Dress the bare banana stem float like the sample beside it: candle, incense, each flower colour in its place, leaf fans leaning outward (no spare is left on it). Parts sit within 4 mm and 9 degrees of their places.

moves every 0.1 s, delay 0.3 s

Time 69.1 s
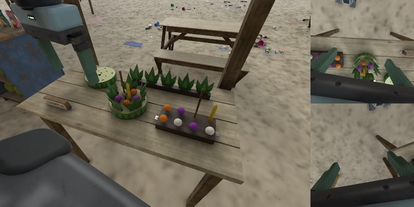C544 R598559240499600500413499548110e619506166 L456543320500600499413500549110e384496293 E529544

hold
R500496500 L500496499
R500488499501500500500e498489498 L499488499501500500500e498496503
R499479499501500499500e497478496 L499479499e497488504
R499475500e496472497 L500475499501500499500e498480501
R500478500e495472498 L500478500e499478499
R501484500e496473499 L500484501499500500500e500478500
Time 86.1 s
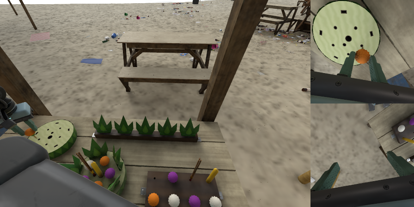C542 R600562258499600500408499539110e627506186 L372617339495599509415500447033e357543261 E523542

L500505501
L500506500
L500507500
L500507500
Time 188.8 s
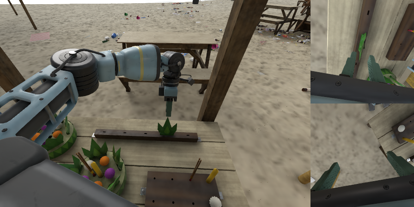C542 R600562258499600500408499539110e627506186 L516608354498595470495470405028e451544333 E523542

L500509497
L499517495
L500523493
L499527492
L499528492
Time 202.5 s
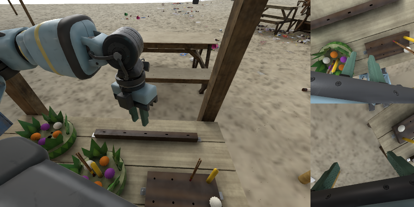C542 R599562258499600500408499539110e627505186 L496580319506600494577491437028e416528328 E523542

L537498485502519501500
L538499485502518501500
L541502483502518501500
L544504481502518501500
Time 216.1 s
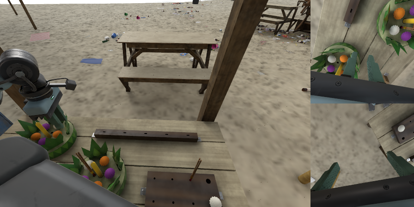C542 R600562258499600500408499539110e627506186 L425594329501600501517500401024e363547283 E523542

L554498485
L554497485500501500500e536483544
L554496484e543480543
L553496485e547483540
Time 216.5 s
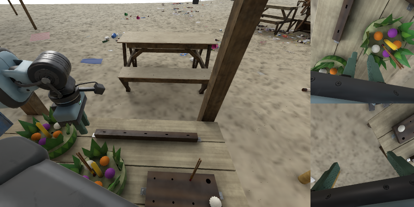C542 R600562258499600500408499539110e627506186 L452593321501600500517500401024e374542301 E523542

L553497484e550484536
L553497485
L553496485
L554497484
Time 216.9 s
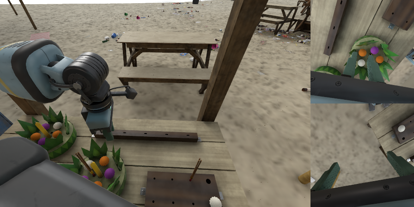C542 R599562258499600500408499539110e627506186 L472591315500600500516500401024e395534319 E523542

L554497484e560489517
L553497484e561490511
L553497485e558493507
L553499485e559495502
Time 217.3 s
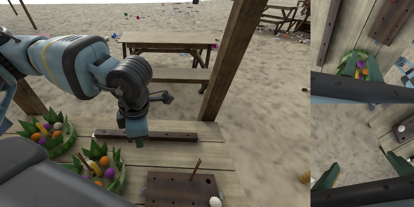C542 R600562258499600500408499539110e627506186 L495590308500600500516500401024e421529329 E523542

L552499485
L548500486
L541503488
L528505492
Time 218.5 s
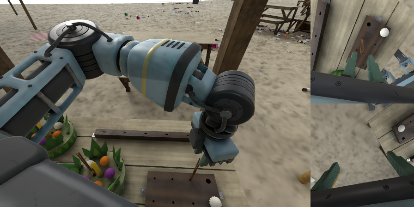C542 R600562258499600500408499539110e627506186 L532591297500600500516500401024e462528328 E523542

L499501500
hold
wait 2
L502504500
L504508500
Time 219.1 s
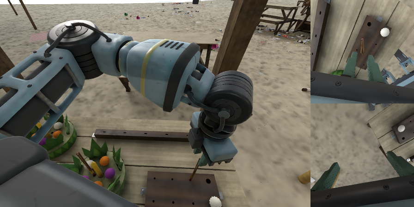C542 R600562258499600500408499539110e627506186 L532592297500600500516500401024e461528328 E523542

L504515501500500501500
L502520501
L501524500
L500524500
L500519500
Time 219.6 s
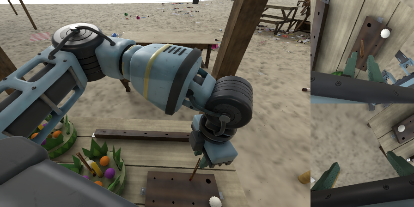C542 R600562258499600500408499539110e627506186 L533596297499600500516500401024e463532329 E523542

L500511500e501503500
L500505500e500499500
hold
hold
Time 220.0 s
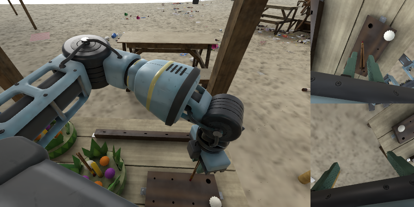C542 R600562258499600500408499539110e627506186 L533605297499600500516500401024e464536329 E523542

L500499500500500500497
hold
L500500500500500500497
hold
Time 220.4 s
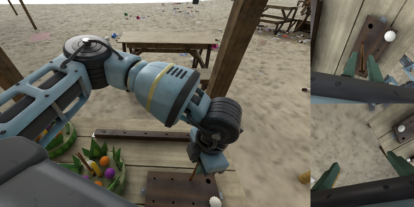C542 R600562258499600500408499539110e627506186 L533606297500600500516500401023e464535329 E523542

L500500500500500500497
hold
L500500500500500500497
hold
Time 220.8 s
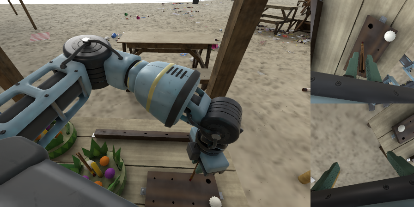C542 R600562258499600500408499539110e627506186 L533606297500600500516500401015e464535329 E523542

L500500500500500500497
hold
L500500500500500500497
hold
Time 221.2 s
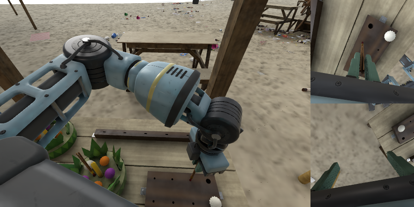C542 R600562258499600500408499539110e627506186 L533606297500600500516500401009e464535329 E523542

hold
hold
L500492500
L500483500
L496473503
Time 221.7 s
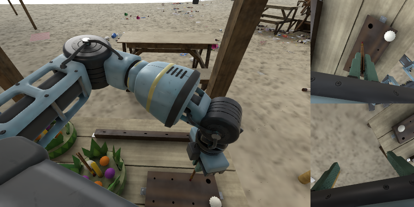C542 R600562258499600500408499539110e627506186 L533606297500600500516500401009e464536329 E523542

L491468507
L479472516500501500500
L468479524500502500500
L460483530500504500500
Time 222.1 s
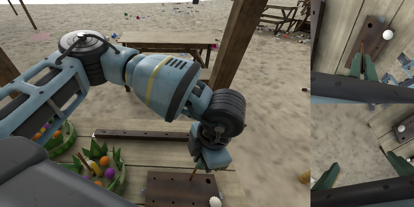C542 R600562258499600500408499538110e627506186 L531595299500600500516500401009e461530329 E523542

L458486531500506500500
L457488532500508501500e449498500
L457489533500509501500e452497496
L456490533500511501500
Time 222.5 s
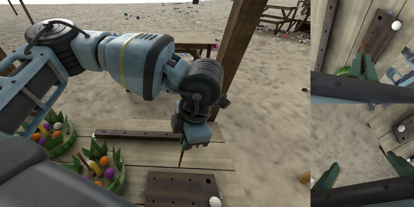C542 R600562258499600500408499539110e627506186 L515587311500600500510500401009e441528331 E523542

L456491532500512500500
L455491530500513500500
L454491529500514501500
L453490527500514501500
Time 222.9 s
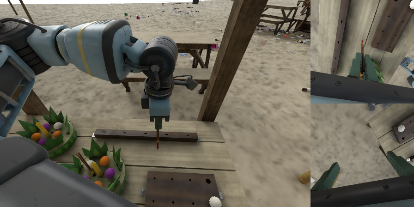C542 R600562258499600500408499539110e627506186 L499583324500600500496500400009e419529329 E523542

L452490525500513500500e461504482
L451490522500513500500e463503480
L450490519500514501500e465505479
L448490516500514501500e466506477
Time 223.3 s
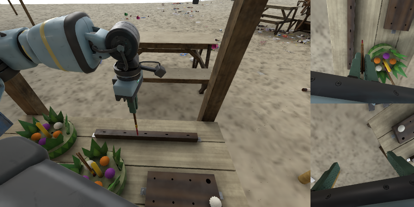C542 R600562258499600500408499538110e627506186 L476579337500600500474500403009e400531322 E523542

L447491514500513500500
L447491512500513500500
L447490509500514501500
L447491506501514501500
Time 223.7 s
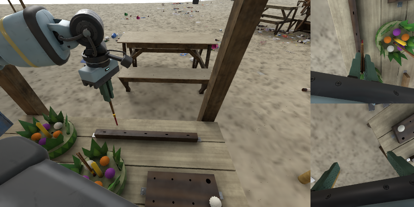C542 R600562258499600500408499539110e627506186 L453574345500600500455500411009e385534312 E523542

L446491504500514500500
L446491502500514500500
L446493500500513501500
L445496499500513501500
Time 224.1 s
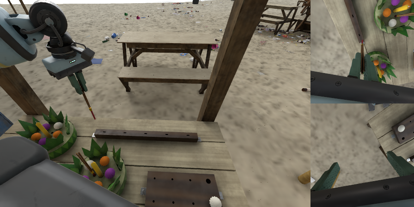C542 R600562258499600500408499539110e627506186 L430570349501600500437500422009e373539301 E523542

L445499499500513500500
L446506499500511500500
L449514499500509501500
L455525500500507501500
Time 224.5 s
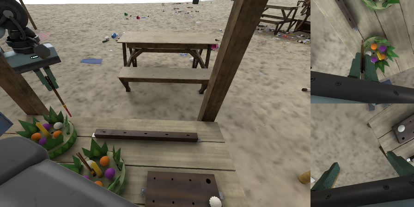C542 R600562258499600500408499539110e627506186 L409568349500600500425501434009e366543289 E523542

Re500500500 L462534500500506500500e492513480
L474539500500504500500
L486539500
L494530500500501501500
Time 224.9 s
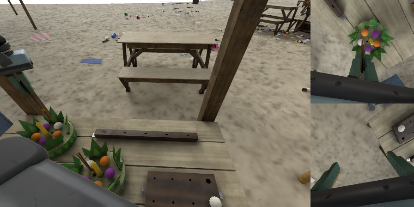C542 R600562258499600500408499539110e627506186 L387576349500600500417500444009e361548279 E523542

L498518500
L500508500
hold
hold
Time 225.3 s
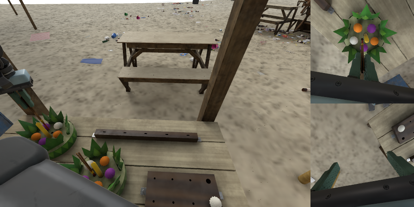C542 R600562258499600500408499539110e627506186 L382591349500600500415500447009e360550276 E523542

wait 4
L501499500
hold
hold
hold
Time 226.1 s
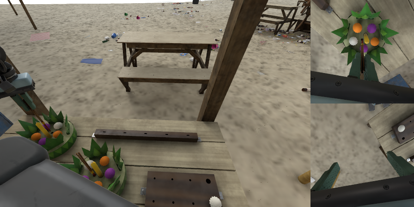C542 R600562258499600500408499539110e627506186 L381592348500600500415500447009e360550275 E523542

L499503500
L499505501500500499500
L498506501
L498506501
L499506501
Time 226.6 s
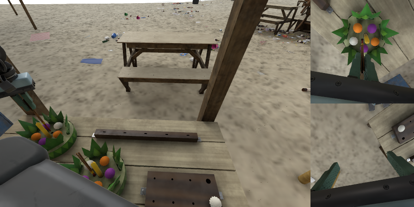C542 R600562258499600500408499539110e627506186 L381593349501600500415501447009e360550275 E523542

L500505500
L500506500
L500507500
L499507500500500499500
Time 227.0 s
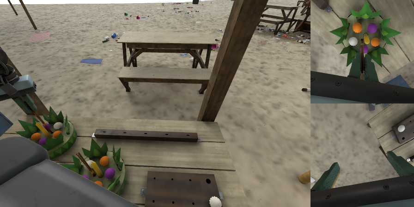C542 R600562258499600500408499539110e627506186 L381595349501600500415501447009e360550275 E523542

L498508499
L498510498501500499500
L498510499
L499509499
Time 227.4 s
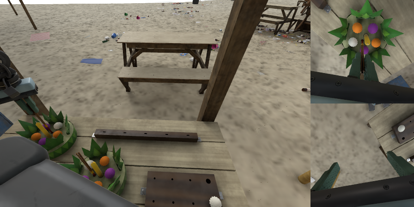C542 R600562258499600500408499539110e627506186 L381599349502600500415502447009e360550274 E523542

L499509500
L499506500
L500502500500500500500
hold
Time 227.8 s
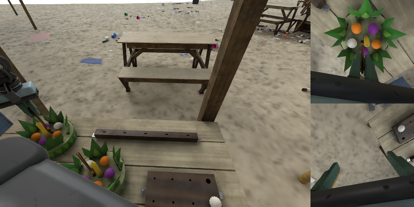C542 R600562258499600500408499539110e627506186 L380602348503600501415503447009e359550273 E523542

hold
L499502500500500500505
hold
L500501500
hold
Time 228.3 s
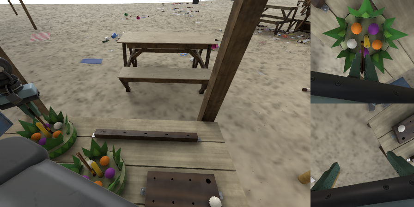C542 R600562258499600500408499539110e627506186 L380603349503600501415503447010e359550273 E523542

L500499500500500500526
hold
hold
hold
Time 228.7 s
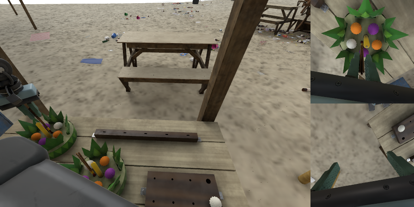C542 R600562258499600500408499539110e627506186 L380603348503600501415503447028e359550273 E523542

hold
hold
L500494500
L500486500
L500474500e500501502
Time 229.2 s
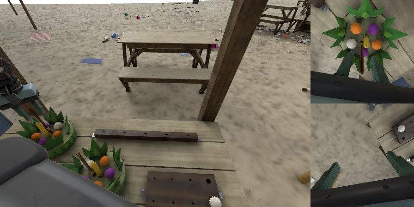C542 R600562258499600500408499539110e627506186 L380603348503600501415503447040e359550273 E523542

L500464499500500500540e500501504
L501458497499500501540e502499506
L503457495499500502540e502497508
L506463493499500502540
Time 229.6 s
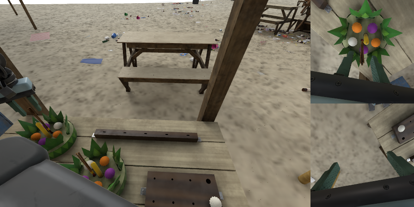C542 R600562258499600500408499539110e627506186 L380592348503600501415503447040e359550274 E523542

L509470492499500502540
L507479494
L503487497
L501494499
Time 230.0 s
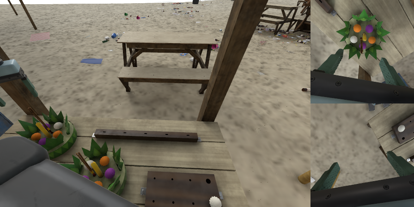C542 R600562258499600500408499539110e627506186 L383575345500600500415500447105e360549277 E523542

hold
hold
hold
hold
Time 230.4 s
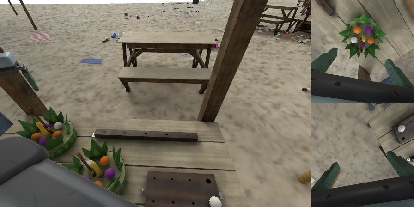C542 R600562258499600500408499539110e627506186 L383572345500600500415500447109e361549278 E523542

L500501500
hold
L499501500
hold
L500500500
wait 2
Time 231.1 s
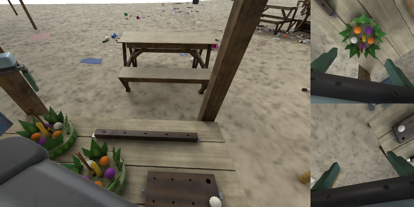C542 R600562258499600500408499539110e627506186 L383573345500600500415500447109e361549277 E523542

hold
hold
hold
hold
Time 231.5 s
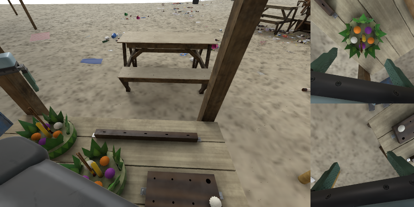C542 R600562258499600500408499539110e627506186 L383573345500600500415500447109e361549277 E523542

hold
hold
hold
hold
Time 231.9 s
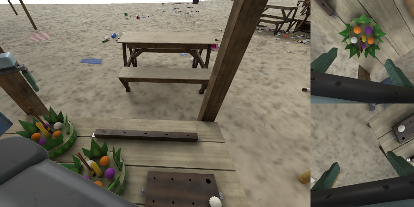C542 R600562258499600500408499539110e627506186 L383573345500600500415500447109e361549277 E523542

done
